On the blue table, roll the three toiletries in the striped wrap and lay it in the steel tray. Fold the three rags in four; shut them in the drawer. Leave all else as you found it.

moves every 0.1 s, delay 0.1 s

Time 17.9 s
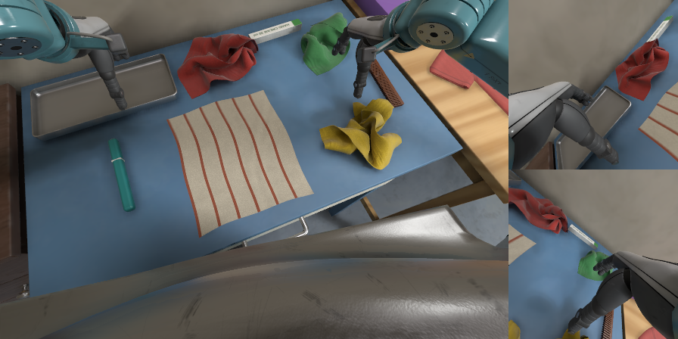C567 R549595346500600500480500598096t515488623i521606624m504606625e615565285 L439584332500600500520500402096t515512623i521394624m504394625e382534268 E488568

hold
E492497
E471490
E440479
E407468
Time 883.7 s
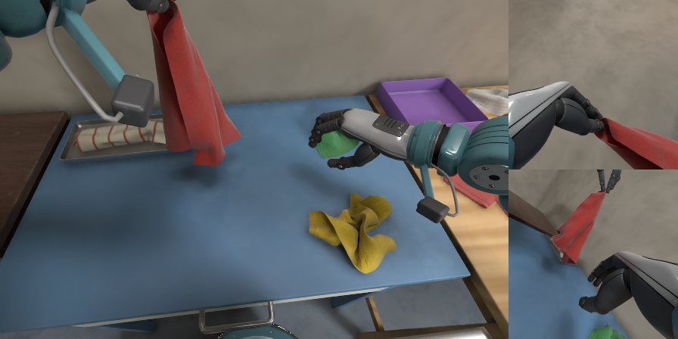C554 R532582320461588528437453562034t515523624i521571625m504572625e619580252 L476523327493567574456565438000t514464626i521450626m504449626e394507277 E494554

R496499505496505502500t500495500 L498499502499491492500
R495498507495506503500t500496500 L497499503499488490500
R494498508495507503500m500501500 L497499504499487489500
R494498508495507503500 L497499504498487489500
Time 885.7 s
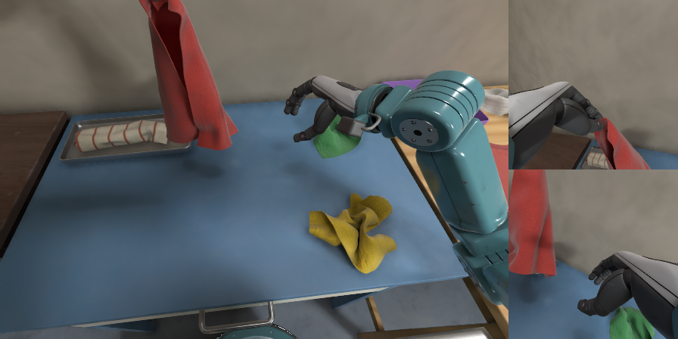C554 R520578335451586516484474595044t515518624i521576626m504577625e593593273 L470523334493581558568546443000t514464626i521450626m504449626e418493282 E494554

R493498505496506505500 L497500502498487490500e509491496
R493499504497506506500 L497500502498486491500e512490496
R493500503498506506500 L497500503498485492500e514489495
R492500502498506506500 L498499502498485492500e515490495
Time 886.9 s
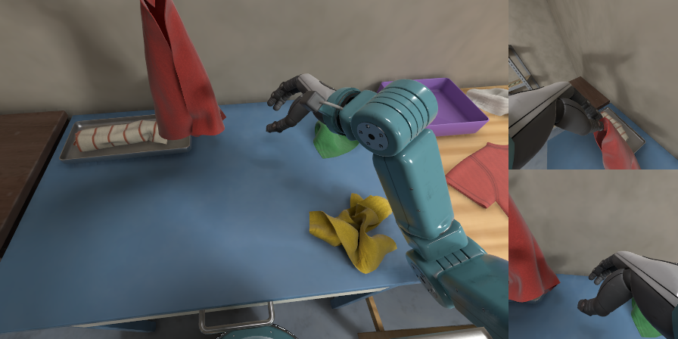C554 R509577339435573521515486598044t515518624i521576626m504577625e577599274 L466523336492589545599511497000t514464626i521450626m504449626e434482276 E494554

R492500502498506506500 L497500502498485493500e513497498
R492501502498506506500 L497500502499485493500
R492500502498506506500 L497500502499485492500
R492500502498506506500 L496501503498485492500e508504504
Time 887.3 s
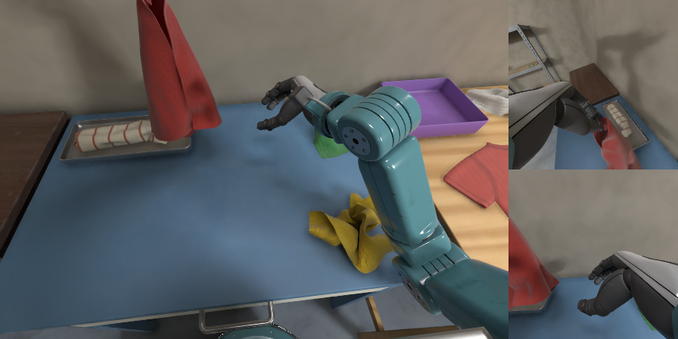C554 R506577340430567524524490597044t515518624i521576626m504577625e572601272 L465523337492591541598500519000t514464626i521450626m504449626e439481276 E494554

R492500502498505506500e491503497 L496500503498485492500e511502501
R492500502498505506500e495501499 L497499502498485492500e509503503
R492500502498506506500e496500500 L497500502498485493500
R492501502498506506500e495501500 L496501503498486493500e507505505
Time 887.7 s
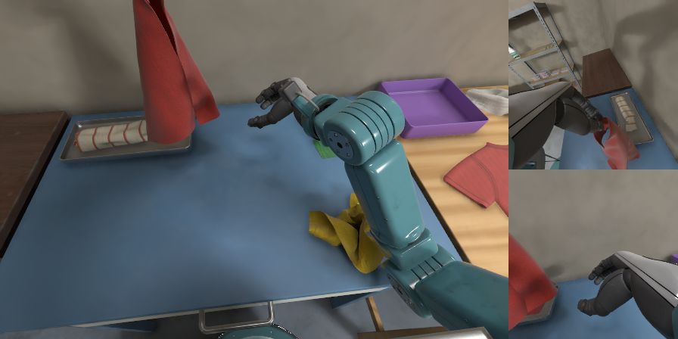C554 R502577341427562528532496594044t515518624i521576626m504577625e568602271 L463523338494593537591489541000t514464626i521450626m504449626e443482277 E494554

R493500502499504505500e497500501 L497501502499488494500e507502502
R495500501499503504500e500499502 L499499501499492495500
L499499500500496498500
L500500501500499499500
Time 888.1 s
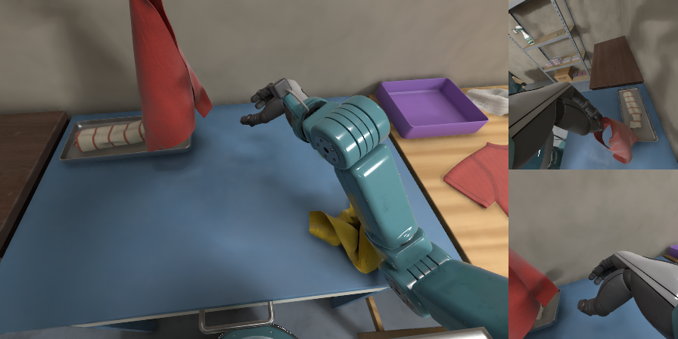C554 R499577342424557531538500592044t515518624i521576626m504577625e567602272 L462523339497594534582483554000t514464626i521450626m504449626e445484279 E494554

L500500500
hold
hold
hold
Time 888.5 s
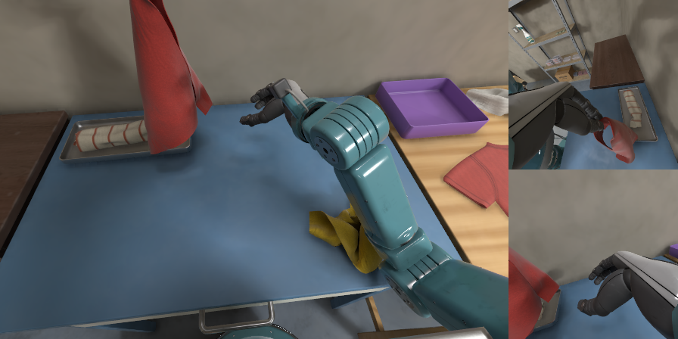C554 R499577342424557531538500592044t515518624i521576626m504577625e567602272 L462523339497594534582483555000t514464626i521450626m504449626e445484279 E494554

hold
hold
hold
hold
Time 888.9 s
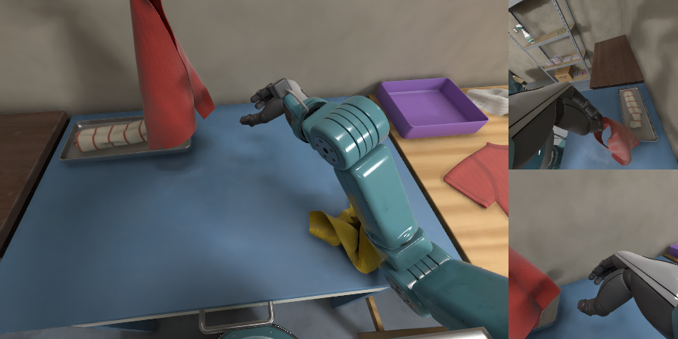C554 R499577342424557531538500592044t515518624i521576626m504577625e567602272 L462523339497594534582483555000t514464626i521450626m504449626e445484279 E494554

hold
hold
hold
hold
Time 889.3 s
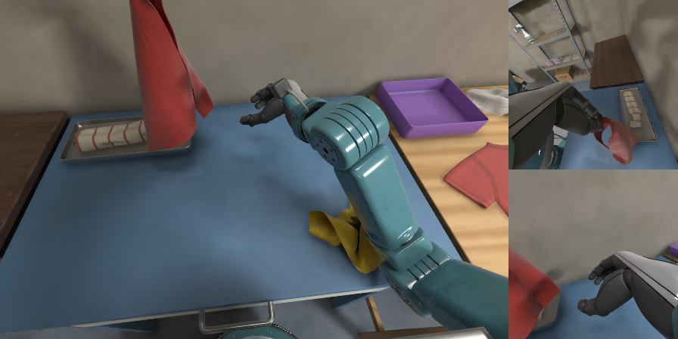C554 R500577342424557531538500592044t515518624i521576626m504577625e567602272 L462523339497594534582483555000t514464626i521450626m504449626e445484279 E494554

hold
hold
hold
R500500499500502500500e502499501 L501500501501501501500
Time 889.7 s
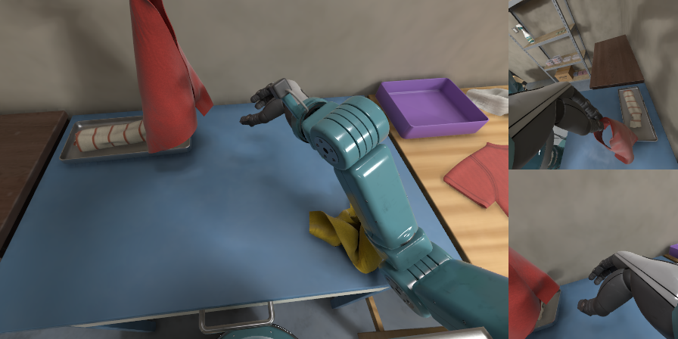C554 R499577342424557531538500592044t515518624i521576626m504577625e567602272 L462523339497594534582483555000t514464626i521450626m504449626e445484279 E494554

R500499498500503501500e504499501 L501500502503503503500
R501499497501505501500e503499501 L502500503506505505500e497497497
R501500496501506501500e502500500 L503500504508506505500
R501500497501506501500e501500500 L504501504508507505500e495497497
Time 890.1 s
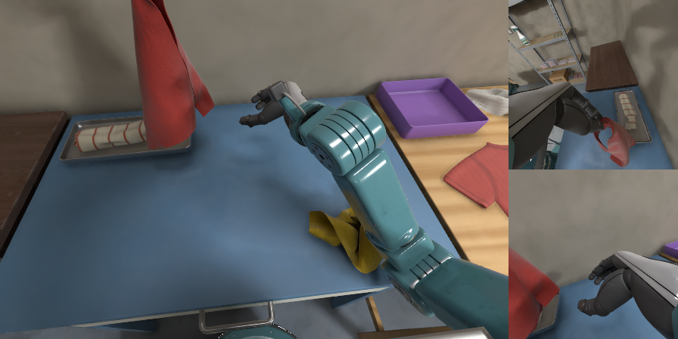C554 R500576341426556536543500590044t515518624i521576626m504577625e568602272 L463523340494591540586484549000t514464626i521450626m504449626e445483278 E494554

R500499497501506501500e500499501 L504501504508507506500
R500499496501506501500e499499501 L503501504508507506500
R501500496500507501500e499499501 L503500504508508506500
R501500496500507501500e499499502 L503500504508508506500
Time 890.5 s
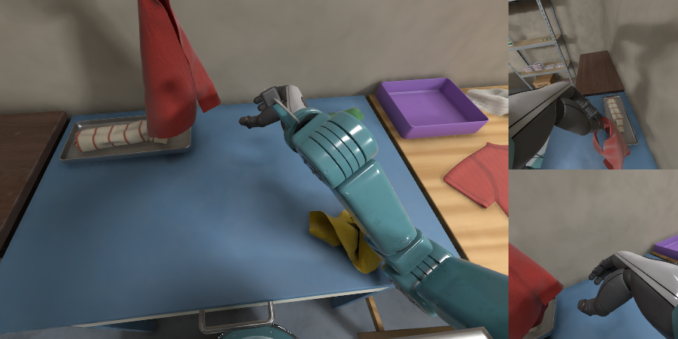C554 R500576340428555543551499586044t515518624i521576626m504577625e568602272 L464523342492585551591486538000t514464626i521450626m504449626e443482277 E494554

R500499496501506501500e499499502 L503501504508507506500
R500499496501506501500e499499502 L503501504508507506500e506491489
R501499496501506502500e498499502 L503501504508507506500e514485481
R501499496501507502500e496500501 L504500504508507506500e520484476
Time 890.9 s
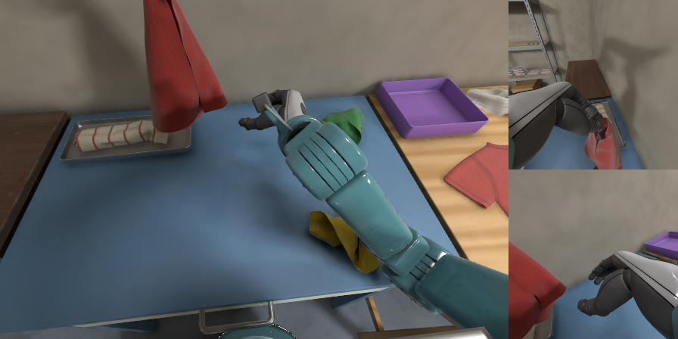C554 R500576339432553551559499580044t515518624i521576626m504577625e568601273 L466523345490578562596491526000t514464626i521450626m504449626e444479273 E494554

R501500496501507501500e492502499 L504500504508507505500e524485474
R500500496501506501500e491502497 L503501505508507505500e528487473
R500499496500506501500 L502501504507507505500e528491475
R500499497500505501500 L502499503505505504500e519495484
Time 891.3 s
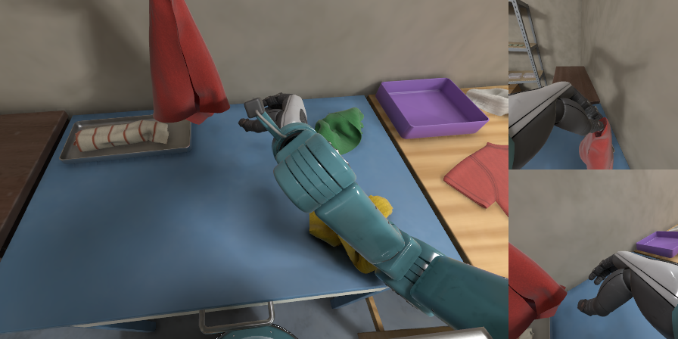C554 R501575337436550558567500574044t515518624i521576626m504577625e565602272 L467523347491569572599496515000t514464626i521450626m504449626e454472263 E494554

R500500498500504500500
R500501499500502500500 L500500502501501501500
hold
hold
